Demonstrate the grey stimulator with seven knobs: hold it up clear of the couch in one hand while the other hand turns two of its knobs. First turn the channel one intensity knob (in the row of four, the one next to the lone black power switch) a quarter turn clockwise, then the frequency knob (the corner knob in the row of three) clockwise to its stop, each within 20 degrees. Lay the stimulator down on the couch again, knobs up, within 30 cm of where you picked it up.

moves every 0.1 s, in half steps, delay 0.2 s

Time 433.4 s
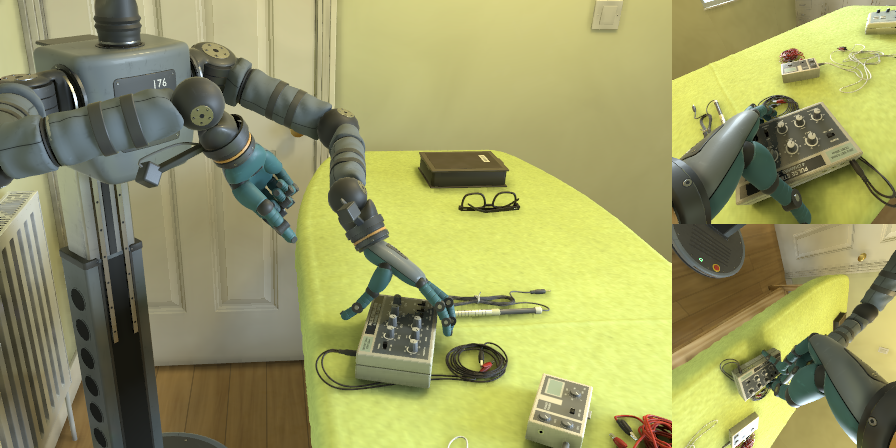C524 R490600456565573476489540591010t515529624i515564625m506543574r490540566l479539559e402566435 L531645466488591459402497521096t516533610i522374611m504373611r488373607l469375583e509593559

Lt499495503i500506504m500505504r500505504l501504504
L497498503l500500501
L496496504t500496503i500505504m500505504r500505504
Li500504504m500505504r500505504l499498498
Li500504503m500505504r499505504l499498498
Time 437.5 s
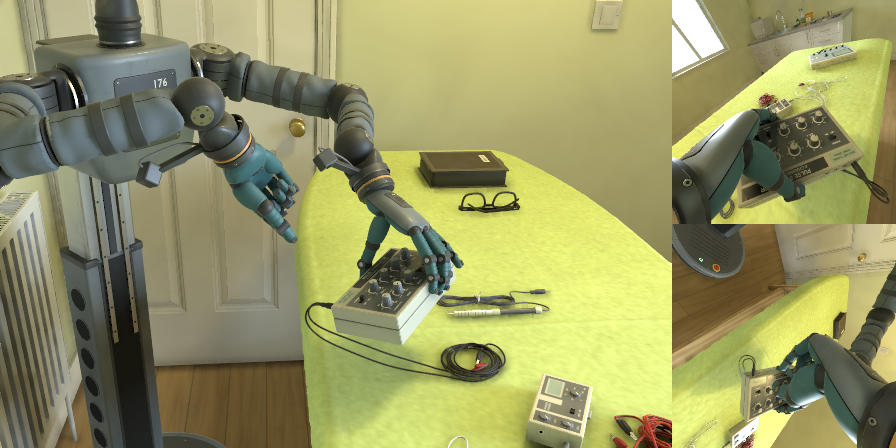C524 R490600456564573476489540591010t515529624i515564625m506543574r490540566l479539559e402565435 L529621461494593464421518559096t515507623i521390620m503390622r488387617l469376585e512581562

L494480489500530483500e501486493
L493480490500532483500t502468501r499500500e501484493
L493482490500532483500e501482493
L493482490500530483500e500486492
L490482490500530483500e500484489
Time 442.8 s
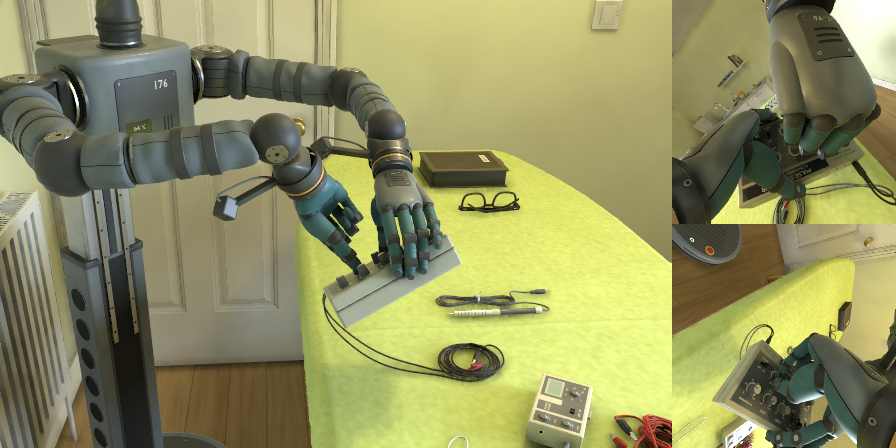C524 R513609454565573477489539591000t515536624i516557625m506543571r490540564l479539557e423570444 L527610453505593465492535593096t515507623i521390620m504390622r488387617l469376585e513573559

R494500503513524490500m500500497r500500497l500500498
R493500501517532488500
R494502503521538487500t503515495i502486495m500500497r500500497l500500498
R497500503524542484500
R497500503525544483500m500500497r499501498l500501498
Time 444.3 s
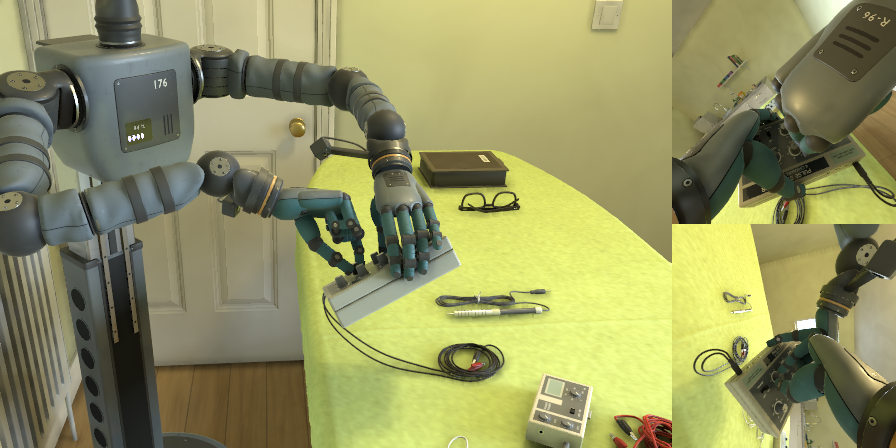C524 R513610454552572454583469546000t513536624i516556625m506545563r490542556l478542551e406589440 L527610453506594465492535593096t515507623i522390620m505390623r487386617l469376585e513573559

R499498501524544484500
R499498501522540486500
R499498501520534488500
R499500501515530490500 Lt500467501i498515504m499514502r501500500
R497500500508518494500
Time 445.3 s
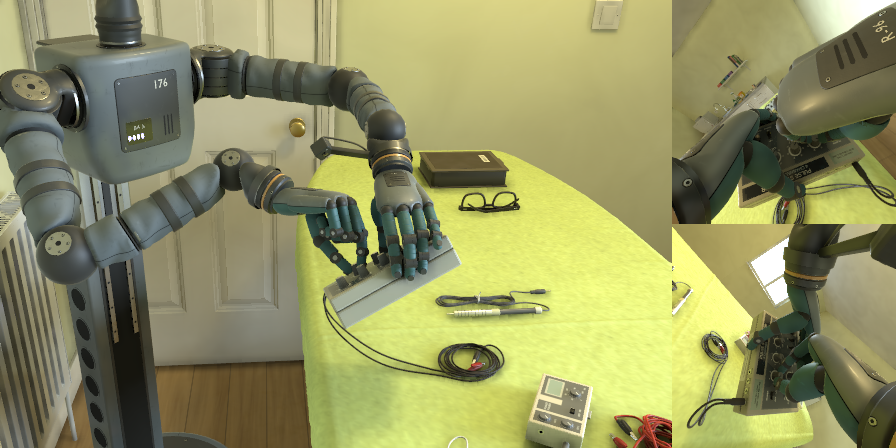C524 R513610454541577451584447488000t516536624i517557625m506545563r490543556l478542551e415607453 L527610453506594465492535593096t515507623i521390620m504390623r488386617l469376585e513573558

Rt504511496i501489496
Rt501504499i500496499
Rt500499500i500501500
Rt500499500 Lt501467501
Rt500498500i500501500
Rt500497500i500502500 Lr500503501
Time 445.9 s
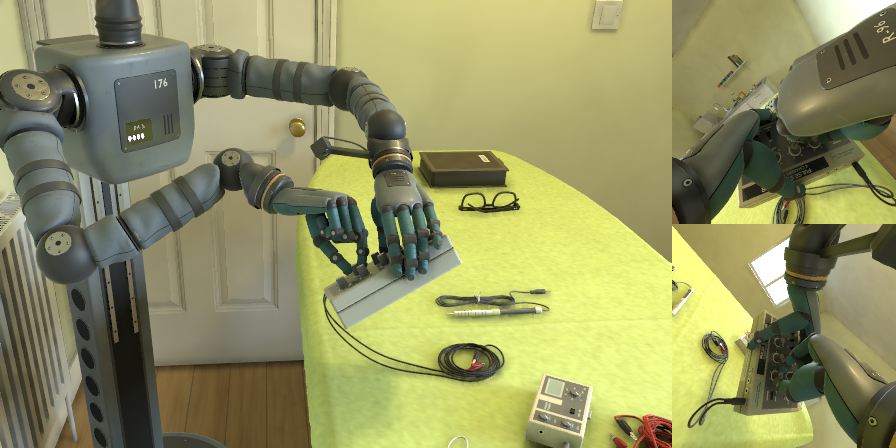C524 R513610454541577451584448489002t516535624i516559626m506545563r490543556l478542551e415607452 L527610453506593465492535593096t515507623i521390620m504390623r488386617l469376585e513573559

Rt500495500i500505499m500500502r500499501l500499501
Ri499505499m500501504r500500503l500500503
Rm500499506r500498506l500499503
R497498503t499499500i499501500m500499503r500499503l501497504
Rm500498505r500497504l501498504
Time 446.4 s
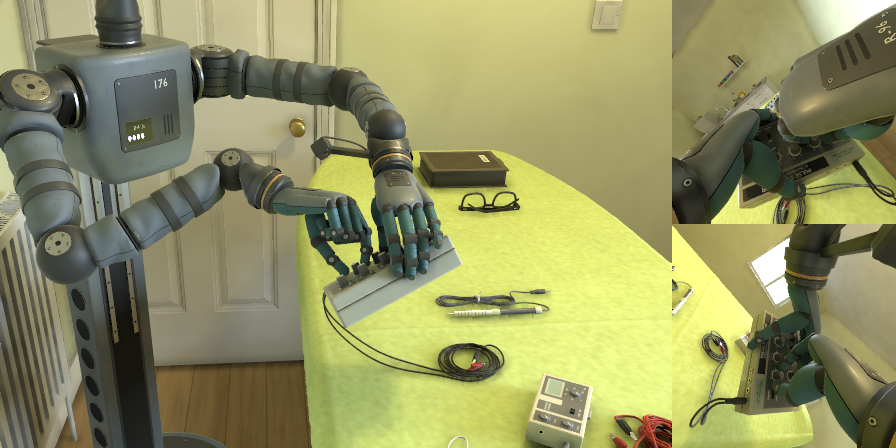C524 R513610454541577451584448488010t516530624i516564625m506545566r490543558l478541553e414607452 L527610453506593465492535593096t516507623i521390620m504390623r488388617l469376585e513573558

R496494504m500499505r500498503l500500503
R493488504500498500500m500500505r500499503l500501503
R486482503497490503500l500500502
R482480499496478507500r500500502
R482484490495460514500r500501501
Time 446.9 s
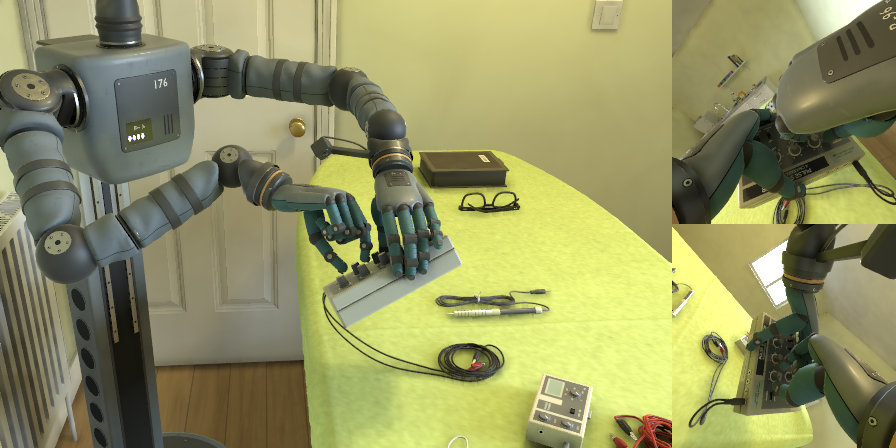C524 R512608455542577452585448490010t515529624i515565625m507543573r490539564l478540558e415606452 L527610453505594465492535593096t516507623i521390620m504390623r488388617l469376585e513573558

R481488485492446520500r500501501
R483492480490442521500
R487494479492442523500e477438466
R490496479492444526500e497448480
R490496482490444527500e518452490
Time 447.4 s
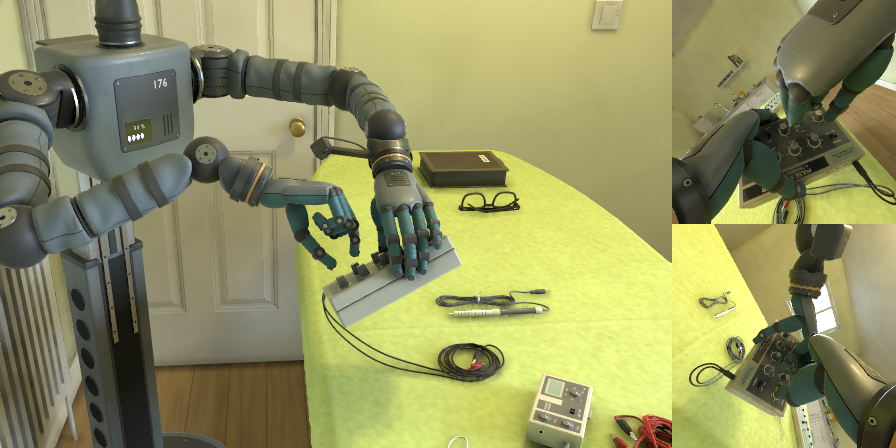C524 R508605452547581465588464532010t515529624i515565625m507543574r490540566l478539559e405594441 L527610453506594465492535593096t516507623i521390620m504390623r488388617l469376585e513573559

R491496483489444531500e541458501
R493494487485440533500 Lt499467501i499514504m501513501r500501501
R493494493481436534500
R496498496475438531500
R499504499472442526500 Lr500503501
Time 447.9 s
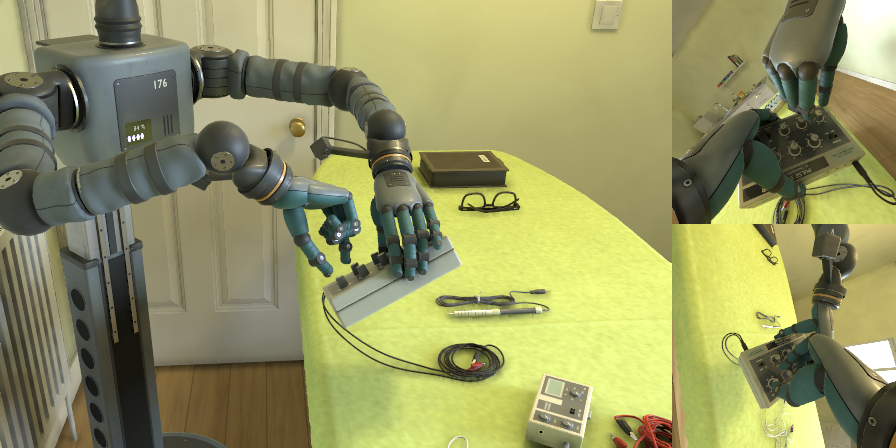C524 R506605446537590478564493577010t515529624i515565625m507543574r490540566l478539559e410581439 L527610453506594465492535593096t516507623i521390620m504390623r488388617l469376585e513573558

R501508499473450522500
R503510500479462516500
R504514499486478509500
R503514497492490503500
R500510497
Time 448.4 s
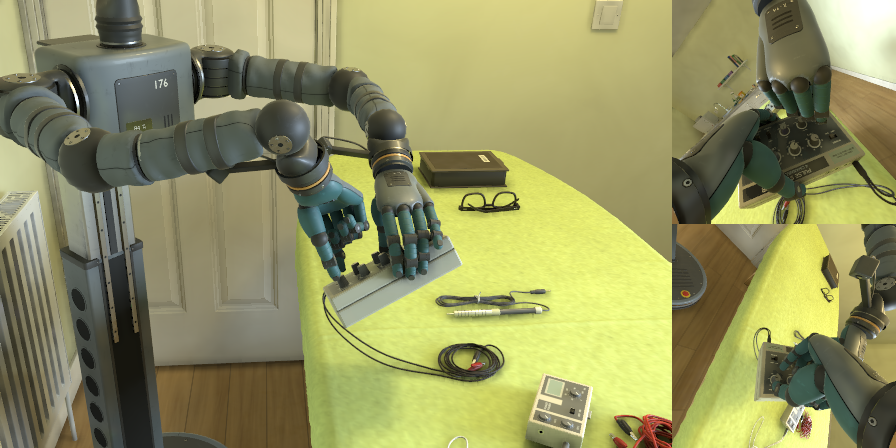C524 R507607445529592473522521595010t515529624i515565625m507543574r490540566l478539559e429571448 L527610453506594465492535593096t516507623i521390620m504390623r488389618l469376585e513573559

R497506497
R496502501
hold
hold
hold
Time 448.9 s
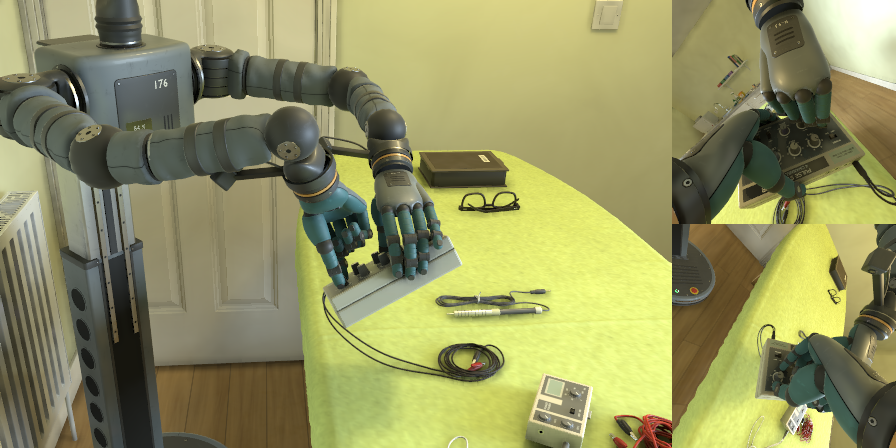C524 R508609444529591471519524595010t515529624i515565625m507543574r490540566l478539559e431570450 L527610453506594465492535593096t516507623i521390620m504390623r488389618l469376585e513573559

hold
hold
R494500503
Re507492504
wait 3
Rt500501500
Rt500504500i500496500
R492498503t500504500 Lt498467501r501503501
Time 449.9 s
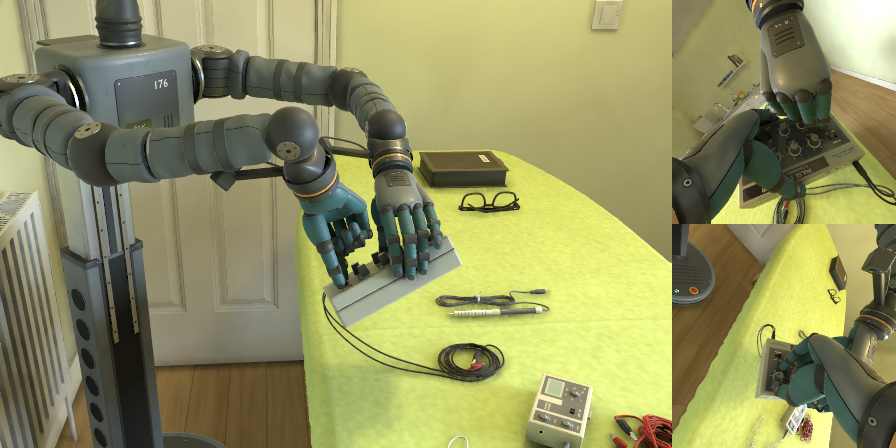C524 R508609444529591471519524595010t515529624i515565625m507543574r490540566l478539559e431569450 L527610453505594465492535593096t516507623i521390620m504390623r488389618l469376585e513573559

Rt500504500i500496500
R494500503t500504500i500496500
Rt500504500i500496500
Rt500504500i501496500
Rt500503499i500497499
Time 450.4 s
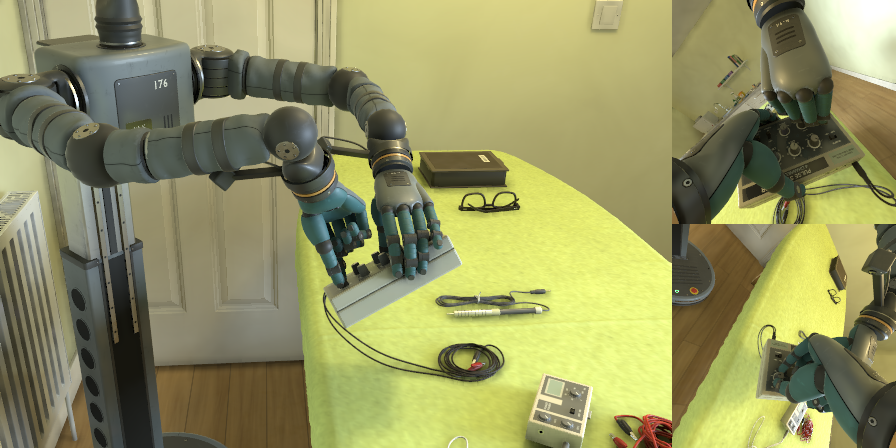C524 R508609444529591471519524595002t515535624i516560625m507544574r490540566l478539559e431570450 L527610453506594465492535593096t515507623i521390620m504390623r488389618l469376585e513573559

Rt501509497i502491497m500500498r500500498l501500498
Rt501515494i502486494m500500497r500500497
R494498503503502500500m500500497l501501497
R496498501508514497500t501513496i502488496m500500497r500500497
R496498501514526491500t500508498i501492498m500500497l500500498
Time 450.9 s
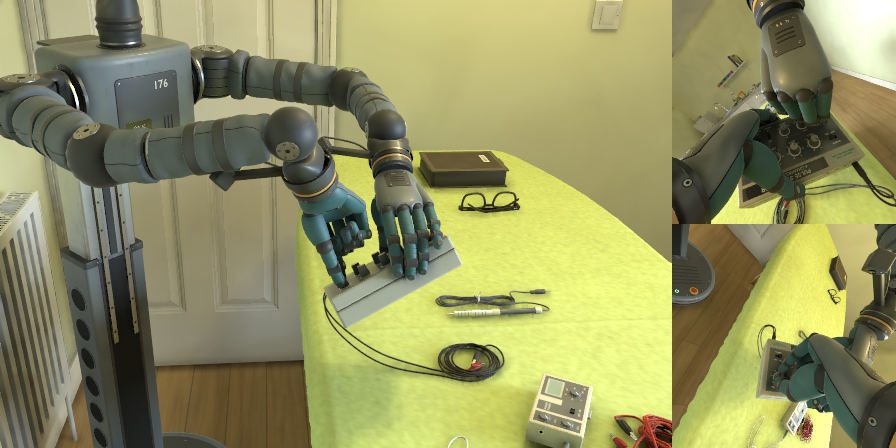C524 R508609444529592472519523595000t515536624i516558625m507544572r491540564l479539557e431570450 L527610453506594465492535593096t515507623i521390620m504390623r488389618l469376585e513573559

R494498500518532487500t500506498i501494498m500500497r500500497l500500498
R494498500521538484500m500500497l500500498
R494498500524542484500t502507498i501493498m500500497r499500497l500501498 Lt500466501i500513504m500512502r500503502
R494498500525544483500m500500497r499501498l500501498 L494496503
R496500501527546481500t504508498m500500497r500501498
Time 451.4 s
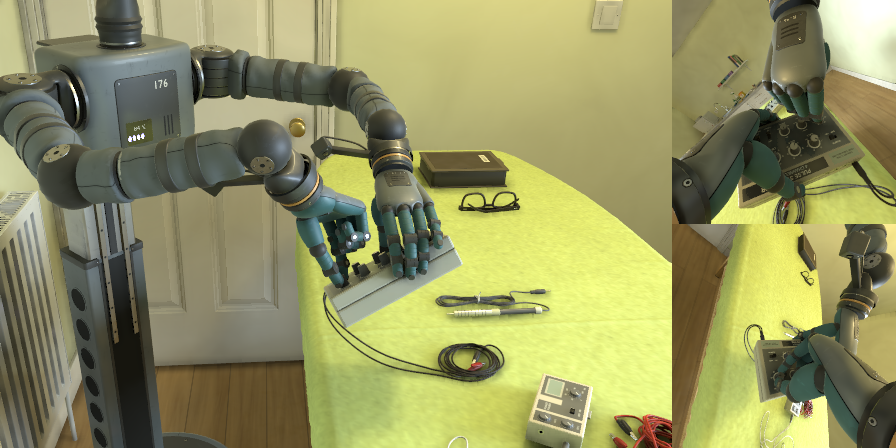C524 R508609444531593478547505588000t513536624i516558625m507544567r491540560l479540554e423575444 L527610453505593465492535593096t515507623i521390620m504390623r488389618l469376585e513573559

R496500501528550483500m500501498l500501498e452528484 Lt500467501i500513503m500512501r500506502
R494500500529552481500t505509498i501493498m500501498r500501498
R494500500531554480500
R496500499531554480500t505509497i501492497r499501499
R496502501529554481500r499502499
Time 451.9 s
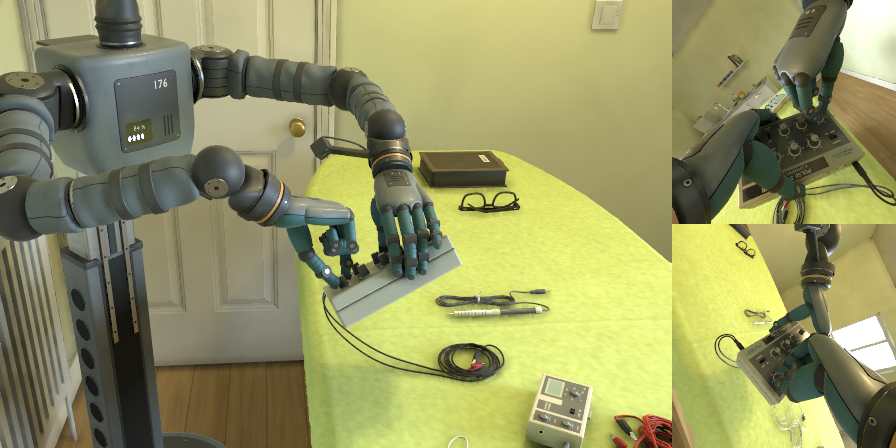C524 R508609444538591487580474555000t513537624i516558625m507545563r490542557l478542551e408583439 L527610453505594465492535593096t515508623i521390620m503390623r488389618l469376585e513573559

R494502503532554481500t504509497i501491497
R496500504532554481500t504510497
R497500503529552481500
R497500503529552481500t505511497i502490497
R497500503528550483500t505512496i502488496
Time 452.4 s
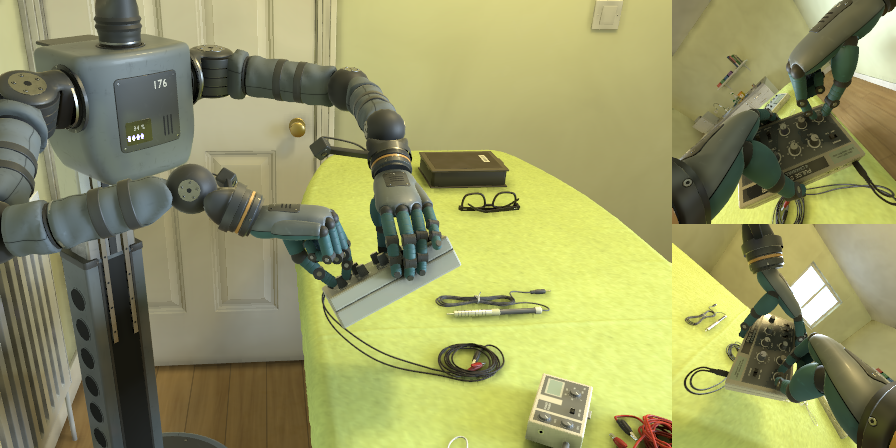C524 R507609444549587490587451499000t514537624i516558625m507545563r489543556l478542551e398592438 L526610453506594465492535593096t515508623i521390620m503390623r488389618l469376585e513573559

R497500503525548483500t506514496i502486495
R496500501524544484500t506515495i502486494
R496500501522540486500
R497500503520536486500
R497500503517530488500
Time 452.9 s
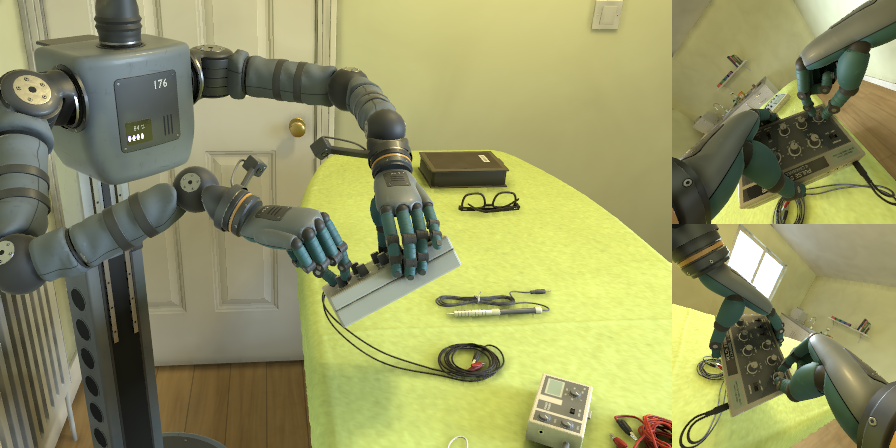C524 R507609444558581488567444451000t514537624i517558625m507545563r489543556l478542551e400608447 L527610453505594465492535593096t515508623i521390620m504390623r488389618l469376585e513573559

R499500501508518494500
hold
hold
hold
R496498501
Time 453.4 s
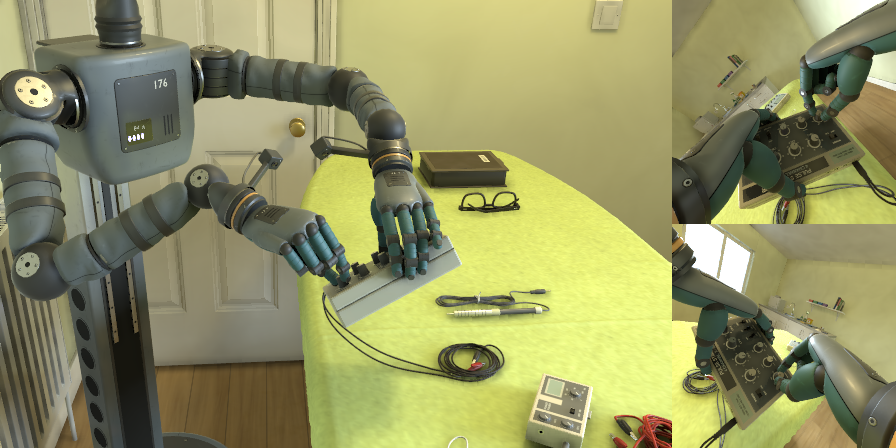C524 R507609444561578485553446435000t514537624i517558625m507545563r489543556l478542551e404614454 L527610453506594465492535593096t515508623i521390620m503390623r488389618l469376585e513573558

Rt505511496i501489496
Rt501504499i500496499
Rt500499500i500501500
Rt500499500i500501500
Rt500498500i500501500
Rt500498500i500502500
Rt501495500i500505500m500500502r500499501l500499501 Lt498466500i499512503m501512501r501504502
Rt501495500i499505500m500501504
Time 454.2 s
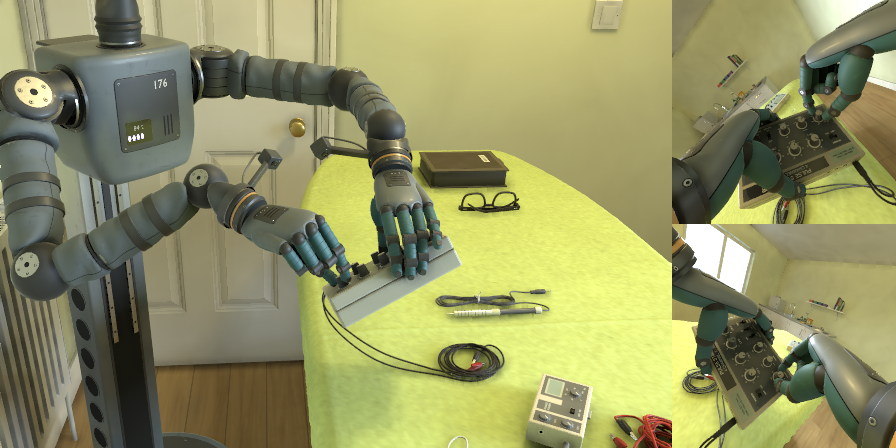C524 R507609444561578485553446435003t514535624i516560625m507545563r489543556l478542551e404614454 L527610453506594465492535593096t515508623i521390620m503390623r488389618l469376585e513573558

Rt501496500i499502500m500500505r500498506l501498505
Ri499500500m499499504r500499504l501499504
Rm499500504r500499506 Lt499466501r501506502
R496494504m500500502r500499505l501499504
R493490504500498500500m500500502
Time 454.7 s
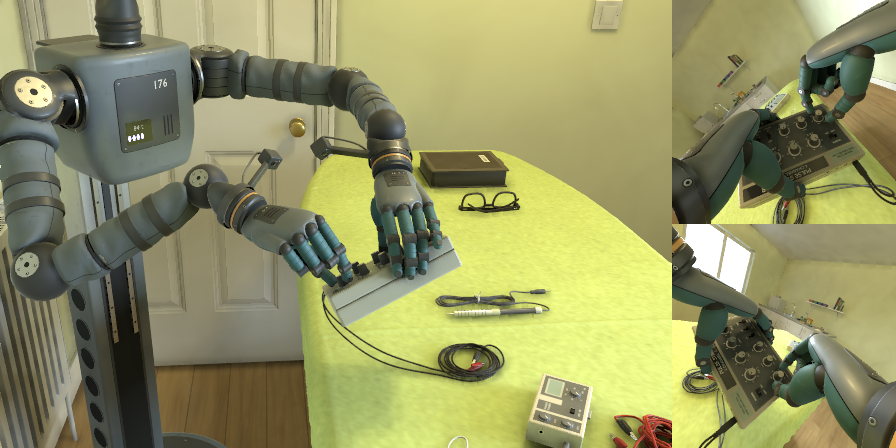C524 R507609444561578485553446435010t515530624i515565625m506544569r490541561l478540555e404614454 L527610453506594465492535593096t515507623i520390620m504390623r488388618l469376585e513573559

R490482507494490503500m500500502
R487480507487480507500m500500502r500500501l500500501
R492484506482466513500m500500502
R494488503473452519500
R499492501468442522500m500500501
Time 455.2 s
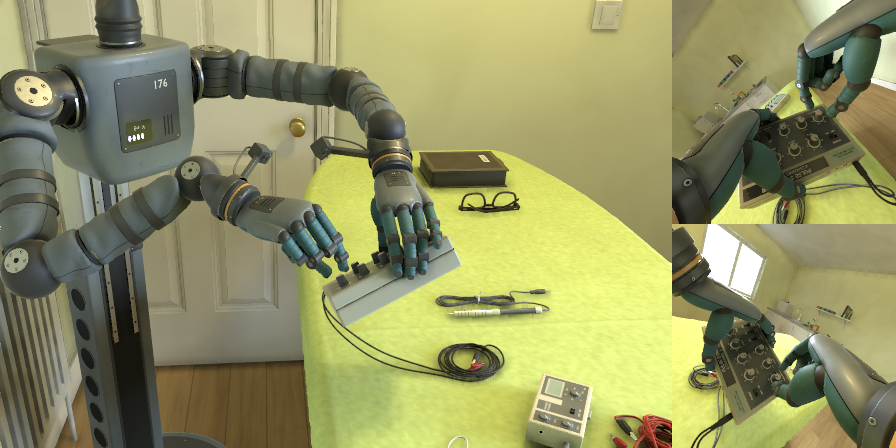C524 R505606445559580487562444445010t515529624i515565625m506545572r490540566l479539559e402612451 L527610453505594465492535593096t515508623i520390620m504390623r488389618l469376585e513573559

R499496501465438522500m500499501
R500496500466438520500
R500496500466440520500m500499501
R501496501465440522500
R501496504466438523500
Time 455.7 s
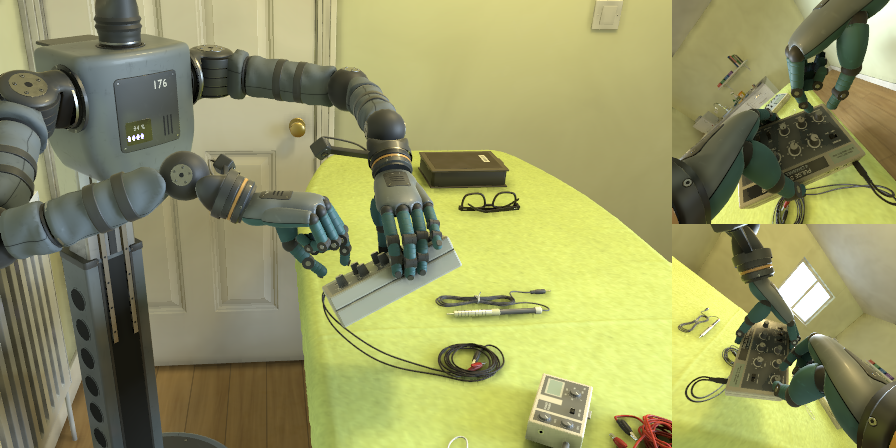C524 R505605445548587490588452504010t515529624i515564625m506544574r490540566l479539559e397594439 L527610453506594465492535593096t515508623i520390620m504390623r488389618l469376585e513573559

R500496508466438523500
R500498508465436522500
R499498507465436522500
R500498506465438522500
R500502506465438522500
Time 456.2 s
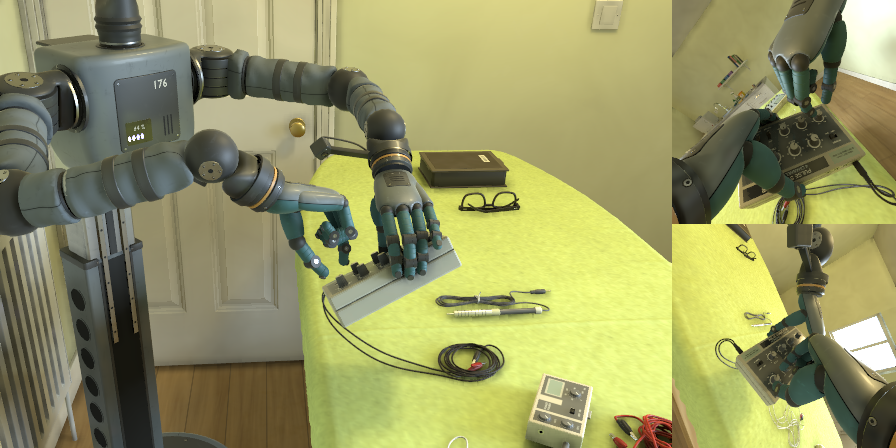C524 R506605445536592485574482565010t515529624i515564625m506543574r490540566l479539559e407581438 L527610453506594465492535593096t515508623i520390620m504390623r488389618l469376585e513573559

R503504506466440520500
R503506503471448519500
R501508501473456516500
R503512500483472509500
R503514497493488504500
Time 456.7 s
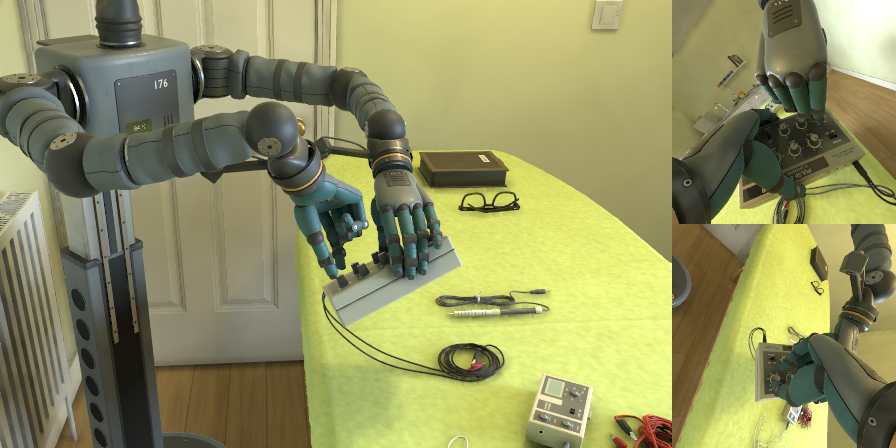C524 R507606445529592474529517594010t515529624i515564625m506543574r490540566l479539559e425571446 L527610453506594465492535593096t515508623i520390620m504390623r488389618l469376585e513573559

R501512496
R499506499
R497502503
Lt499465501i500512504r500504502
R494500503
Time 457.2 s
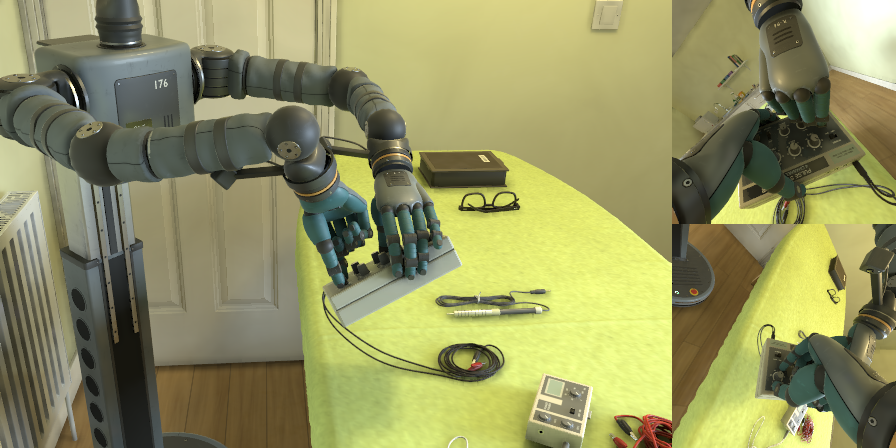C524 R508609444528592472519523595010t515529624i515564625m506543574r490540566l479539559e432569450 L527610453506594465492535593096t515508623i520390620m504390623r488389618l469376585e513573559

hold
Rt500502500i500497500 Li500512503r500506502
R494498503497500500500t500504500i500495500
Ri500495500
Rt500504500i501495500
Rt500503500i501495500
R494498503t500503500i500499499
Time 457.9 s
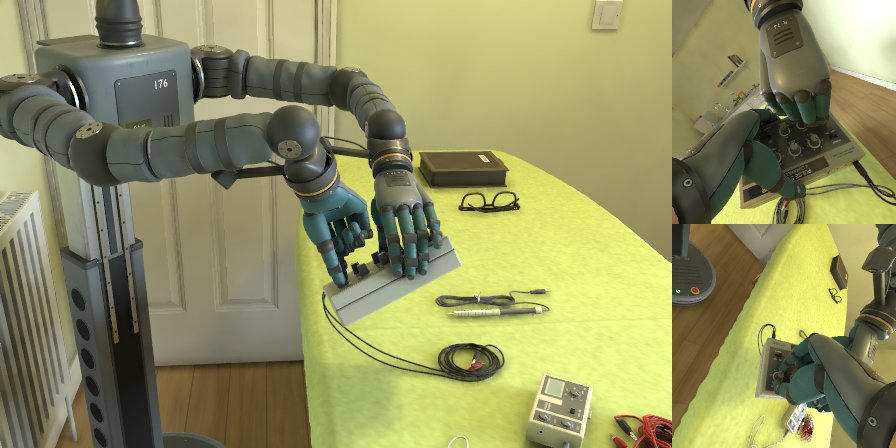C524 R508609444528591471519525595004t515533624i515560626m506543574r490540566l479539559e431569450 L527610453505594465492535593096t515508623i521390620m504390623r488389619l469376585e513573559

Rt500501500i500497499
Rt500506498i501491497m500500499r500500499
Rt501511496i502485495m500500497r500500497l501501498
Rt502515495i503483494
Rm500500497r500500497l501501497
R494498503501502499500m500500497r500500497
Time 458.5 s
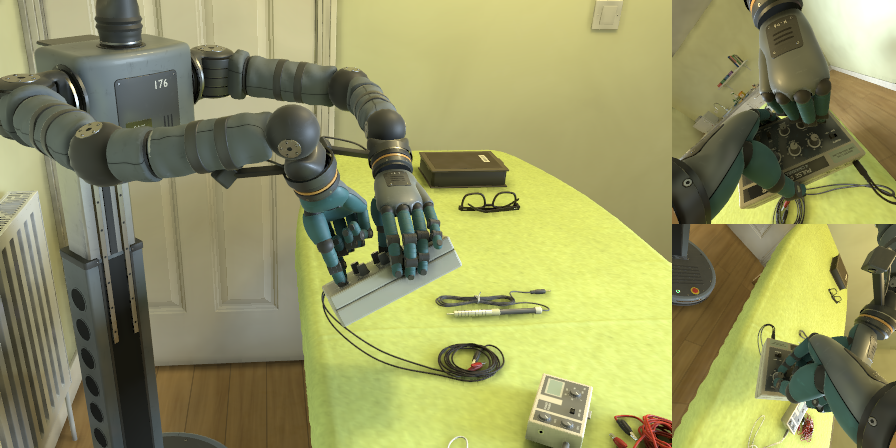C524 R508609444528591471519524595000t515535624i516557625m507543573r490540565l479539559e431569450 L527610453505593465492535593096t516508623i521390620m504390623r488389619l469376585e513573559

R492498503507514496500m500500497l500500498
R492500503514526491500m500500497r500500497l500500498 Lm500512502r501505502
R493500501520532488500
R494498500522538486500m500500497r500501497l500501498
R494498500524542484500e457524475
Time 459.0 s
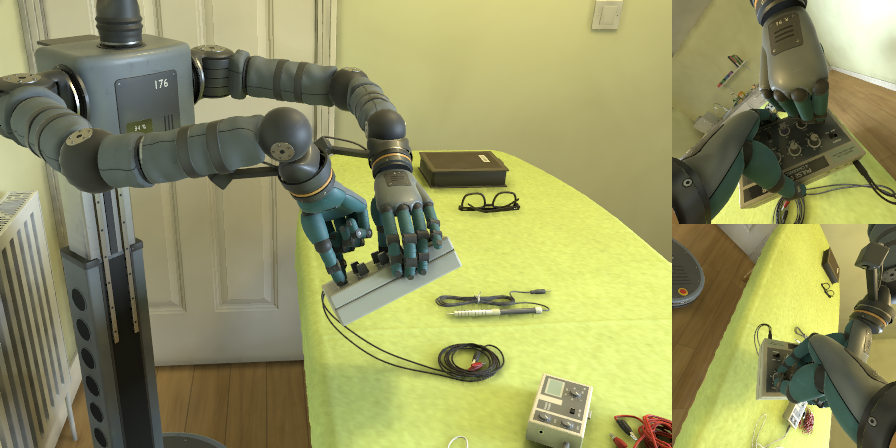C524 R508609444528592473530519594000t514535624i516557626m507543568r490540561l479540555e428572448 L527610453505594465492535593096t515508623i521390620m504390623r488389619l469376585e513573559

R494500500524544484500t505513496i502486495m500500497r500501498l500501498
R494500500525546483500t505514495i502485494m500501498r500501498l500501498
R494500500527548481500t506514495m500501498
R493500501528552480500r500501499
R494500500529554481500r500501499
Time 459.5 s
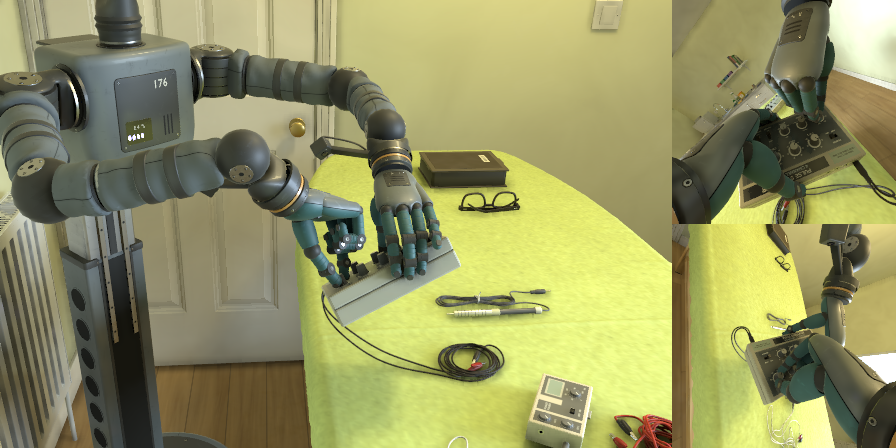C524 R508609444533593482565492575000t513536624i516557626m507544564r490542557l478541552e415579440 L527610453505594465492535593096t515508623i521390620m504390623r488389619l469376585e513573559

R494500500531554480500
R494502500531554480500
R494502503529552481500 L497496503500500500500
R494502503529552481500
R496502504528552480500
